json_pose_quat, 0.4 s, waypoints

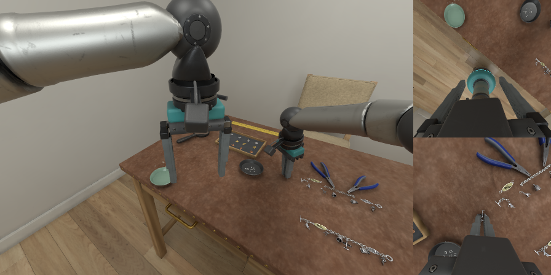R 496 -379 777, 3 -19 -98, -99 -16 0, 7. L 337 -41 987, 0 0 -100, 0 -100 0, 80. Camera 98 -16 1215, 83 -15 -53, -18 -98 0
{"right": {"position": [0.496, -0.379, 0.777], "rotation": [0.063, 0.758, -0.644, 0.075], "gripper": 0.007}, "left": {"position": [0.337, -0.041, 0.987], "rotation": [0.000, 1.000, 0.000, 0.000], "gripper": 0.080}}

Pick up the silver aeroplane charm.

{"right": {"position": [0.496, -0.379, 0.775], "rotation": [0.063, 0.756, -0.647, 0.075], "gripper": 0.000}, "left": {"position": [0.337, -0.041, 0.986]}}
